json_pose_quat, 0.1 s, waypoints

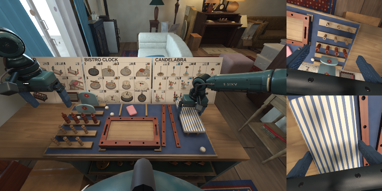R 520 -254 69, 0 0 -100, 1 100 0, 105. L 402 329 266, 1 0 -100, 0 100 0, 110. Base. Head 0 41. Camera 114 0 557, 75 0 -66, 0 -100 0
{"right": {"position": [0.520, -0.254, 0.069], "rotation": [0.002, 0.003, 1.000, 0.000], "gripper": 0.105}, "left": {"position": [0.402, 0.329, 0.266], "rotation": [0.004, 0.000, 1.000, -0.001], "gripper": 0.110}, "base": [0.000, 0.000, 0.000], "head": [-0.001, 0.721]}

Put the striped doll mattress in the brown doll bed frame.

{"right": {"position": [0.510, -0.224, 0.109], "rotation": [0.002, 0.079, 0.997, 0.000], "gripper": 0.095}, "left": {"position": [0.401, 0.328, 0.265], "rotation": [0.000, 0.000, 1.000, -0.001]}, "base": [-0.001, 0.000, 0.000], "head": [-0.003, 0.719]}
